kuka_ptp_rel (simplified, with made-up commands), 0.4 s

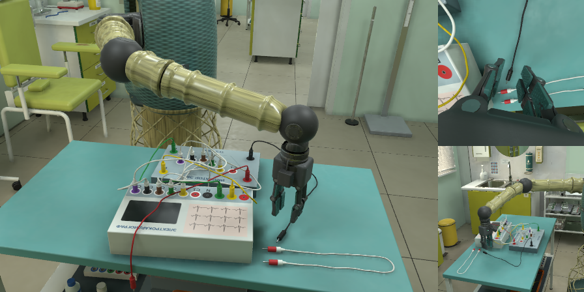R joints 95 3 75 57 103 80 -80, 907 142 73, 0 0 -100, 73 68 0, 36. Torso joints 590. Camera 1601 -225 664, -85 23 -48, 25 97 2

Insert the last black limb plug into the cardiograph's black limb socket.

PTP_REL {A1 -0.86, A2 -0.35, A3 -0.29, A4 -0.68, A5 -0.34, A6 -0.59, A7 -0.30}
GRIP(21.9)
